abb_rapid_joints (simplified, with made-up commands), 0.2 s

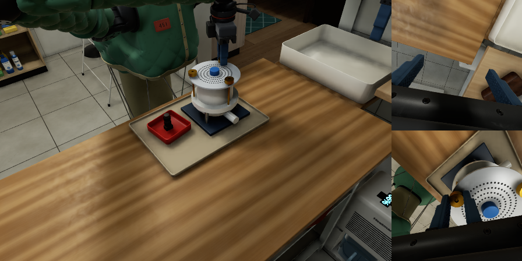R joints -52 138 71 130 -64 79 22, 533 -100 165, -1 0 -100, 85 -53 -1, 23. L joints 119 21 -102 71 116 -98 49, 886 55 321, 0 0 -100, 0 100 0, 110. Torso joints 475. Camera 1071 -658 604, -56 46 -69, 67 75 -5
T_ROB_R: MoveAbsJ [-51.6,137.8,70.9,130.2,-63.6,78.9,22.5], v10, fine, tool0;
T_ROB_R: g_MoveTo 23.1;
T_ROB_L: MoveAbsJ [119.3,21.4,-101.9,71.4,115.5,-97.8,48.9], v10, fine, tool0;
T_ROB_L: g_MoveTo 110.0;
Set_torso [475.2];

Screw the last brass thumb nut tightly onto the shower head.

T_ROB_R: MoveAbsJ [-47.6,138.9,66.6,130.2,-61.8,75.8,50.0], v100, fine, tool0;
T_ROB_R: g_MoveTo 13.1;
T_ROB_L: MoveAbsJ [119.3,21.3,-101.8,71.3,115.6,-97.9,48.9], v10, fine, tool0;
Set_torso [474.3];
